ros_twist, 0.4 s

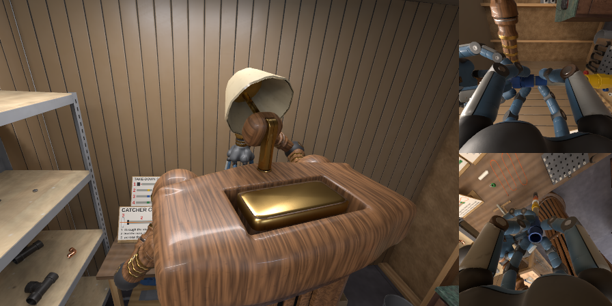R 412 -90 593, 0 0 -100, -100 0 0, 38, tips 0 -29 179, 29 0 179, 0 29 179, -28 0 179. L 413 -82 531, -27 -96 1, -69 19 -70, 33, tips 0 24 178, 29 1 178, -1 -29 178, -24 -2 178. Base. Camera -453 298 1127, 86 -33 -39, -33 -94 5

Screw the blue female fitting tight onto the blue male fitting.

right_twist: {linear: {x: 0.001, y: 0.000, z: 0.000}, angular: {x: 0.01, y: 0.00, z: 0.01}}
right_gripper: {position: 0.030}
right_thumb: {thumb_x: 0.000, thumb_y: 0.010, thumb_z: 0.000}
right_index: {index_x: -0.012, index_y: 0.000, index_z: 0.000}
right_middle: {middle_x: 0.000, middle_y: -0.013, middle_z: 0.000}
right_ring: {ring_x: 0.012, ring_y: 0.000, ring_z: 0.000}
left_twist: {linear: {x: 0.000, y: 0.000, z: 0.000}, angular: {x: 0.00, y: 0.00, z: 0.00}}
left_gripper: {position: 0.018}
left_thumb: {thumb_x: 0.000, thumb_y: 0.000, thumb_z: 0.000}
left_index: {index_x: 0.000, index_y: 0.000, index_z: 0.000}
left_middle: {middle_x: 0.000, middle_y: 0.000, middle_z: 0.000}
left_ring: {ring_x: 0.000, ring_y: 0.000, ring_z: 0.000}
cmd_vel: {linear: {x: 0.000, y: 0.000}, angular: {z: 0.000}}
